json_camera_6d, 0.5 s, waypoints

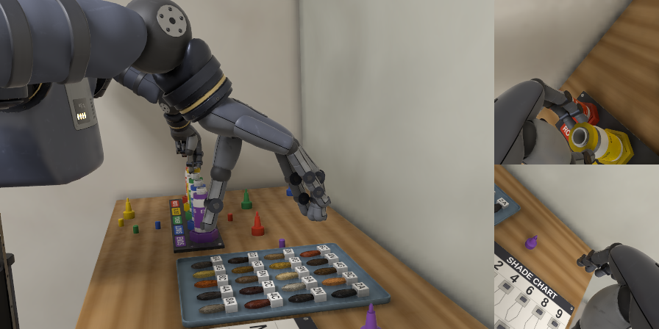R 15 55 575, 5 98 18, 95 -10 29, 96, tips 15 -12 123, 21 106 124, 4 106 125, -13 107 122, -28 104 102. L -151 7 1461, 5 98 17, -16 18 -97, 29, tips 14 -21 125, 24 -65 126, 6 -67 125, -10 -43 56, -22 -42 51. Base. Camera 395, -5 -98 -18
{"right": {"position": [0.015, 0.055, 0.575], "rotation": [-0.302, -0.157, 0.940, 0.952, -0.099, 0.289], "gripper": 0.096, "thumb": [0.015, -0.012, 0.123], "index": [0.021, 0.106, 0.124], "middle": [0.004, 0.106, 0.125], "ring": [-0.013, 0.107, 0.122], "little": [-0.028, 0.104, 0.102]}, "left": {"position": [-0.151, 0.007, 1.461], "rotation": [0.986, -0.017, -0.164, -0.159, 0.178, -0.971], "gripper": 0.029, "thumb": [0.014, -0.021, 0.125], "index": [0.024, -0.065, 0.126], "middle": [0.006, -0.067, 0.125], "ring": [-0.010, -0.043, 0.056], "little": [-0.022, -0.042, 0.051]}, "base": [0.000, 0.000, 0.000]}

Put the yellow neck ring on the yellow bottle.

{"right": {"position": [0.015, 0.055, 0.575], "rotation": [-0.302, -0.157, 0.940, 0.952, -0.099, 0.289], "gripper": 0.096, "thumb": [0.015, -0.012, 0.123], "index": [0.021, 0.106, 0.124], "middle": [0.004, 0.106, 0.125], "ring": [-0.013, 0.107, 0.122], "little": [-0.028, 0.104, 0.102]}, "left": {"position": [-0.149, 0.019, 1.464], "rotation": [0.986, -0.017, -0.165, -0.159, 0.179, -0.971], "gripper": 0.014, "thumb": [0.016, -0.034, 0.123], "index": [0.023, -0.058, 0.124], "middle": [0.006, -0.062, 0.124], "ring": [-0.011, -0.042, 0.056], "little": [-0.021, -0.041, 0.052]}, "base": [0.000, 0.000, 0.000]}
